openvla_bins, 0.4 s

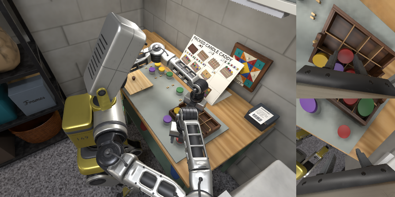R 148 202 759, 0 67 74, 97 17 -16, 62. L 249 82 941, 1 67 74, 79 46 -42, 46. Base. Camera 818, -1 -67 -74

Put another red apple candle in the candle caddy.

128 128 128 128 128 128 144 128 128 129 128 128 128 141 128 128 128
